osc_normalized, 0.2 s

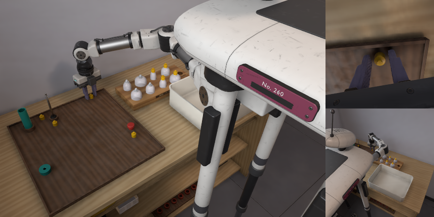R 805 201 783, 0 0 -100, 14 -99 0, 31. Base. Camera -169 538 1528, 60 -47 -64, -61 -79 1

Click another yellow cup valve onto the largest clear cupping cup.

[0.000, 0.001, -0.016, 0.000, 0.000, 0.000, 0.44, 0.000, 0.000, 0.000]
